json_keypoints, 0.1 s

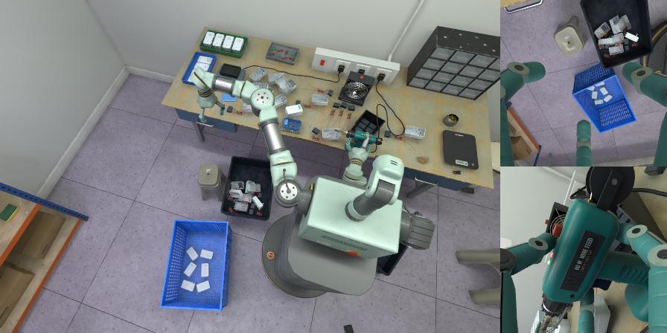R 546 -79 117, 99 -10 -11, -10 13 -99, 77, tips 0 -41 149, 44 17 151, -42 30 149. L 392 684 235, 0 0 -100, 29 -96 0, 88, tips 0 52 147, 45 -26 147, -45 -26 147. Base. Camera -267 236 1275, 39 15 -91, 31 -95 -2
{"right": {"points": [427.7, -66.6, 129.8, 551.0, -85.3, 164.3, 541.6, -73.0, 68.7], "thumb": [0.0, -40.7, 148.6], "index": [44.1, 16.9, 150.6], "middle": [-41.9, 29.6, 148.7]}, "left": {"points": [391.4, 684.5, 355.1, 407.3, 632.9, 235.1, 375.8, 736.0, 235.0], "thumb": [0.0, 52.1, 146.5], "index": [45.0, -26.0, 146.8], "middle": [-44.9, -25.7, 146.9]}, "base": [0.0, 0.0, 0.000]}

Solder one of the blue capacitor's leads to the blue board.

{"right": {"points": [428.1, -66.6, 130.3, 552.4, -86.8, 175.6, 540.8, -71.7, 58.2], "thumb": [0.0, -56.7, 146.6], "index": [52.1, 26.9, 147.6], "middle": [-55.9, 34.6, 147.7]}, "left": {"points": [391.3, 684.6, 355.2, 407.4, 632.5, 235.2, 375.5, 736.5, 235.1], "thumb": [0.0, 52.4, 147.0], "index": [45.3, -25.6, 146.9], "middle": [-45.2, -25.8, 146.9]}, "base": [0.0, -0.1, 0.000]}
